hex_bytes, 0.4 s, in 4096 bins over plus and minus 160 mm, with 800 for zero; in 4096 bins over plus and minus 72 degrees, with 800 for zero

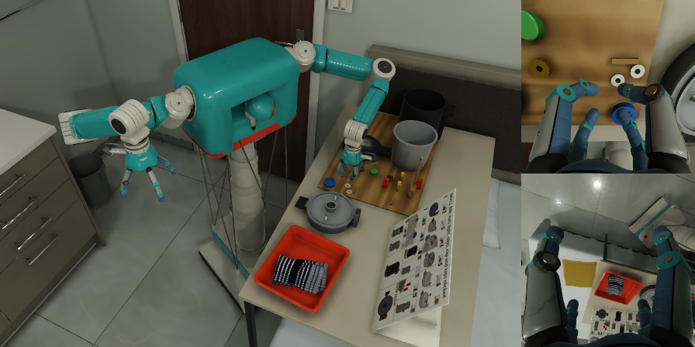R -327 789 789, 0 100 0, 81 0 59, 126, tips 0 -73 123, 72 0 123, 0 72 123, -72 0 123. L 311 1173 1198, -1 100 0, 32 0 -95, 37, tips 0 25 123, 25 0 123, 0 -25 123, -25 0 123. Base. Camera 1239, -2 70 72, 100 3 0

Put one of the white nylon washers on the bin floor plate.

8008008008008008000008008008008008008008008008008008008007C88988F8800800800D0D80078B80579A8007FD800853804871800804800800800
